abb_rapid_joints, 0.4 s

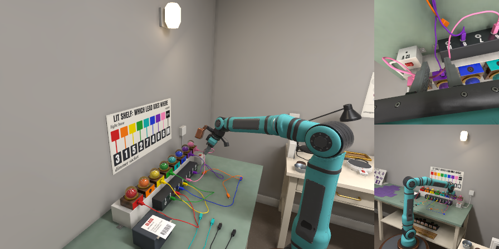R joints 15 -5 108 17 55 -39, 678 -116 148, 42 12 -90, -28 96 0, 30. Camera 6 828 681, 64 -71 -29, -74 -67 1
MoveAbsJ [15.4,-4.7,108.4,16.6,54.6,-38.7], vmax, fine, tool0;
g_MoveTo 29.7;

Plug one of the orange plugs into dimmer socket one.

MoveAbsJ [17.3,-7.7,113.3,13.4,56.3,-37.6], vmax, fine, tool0;
g_MoveTo 25.7;
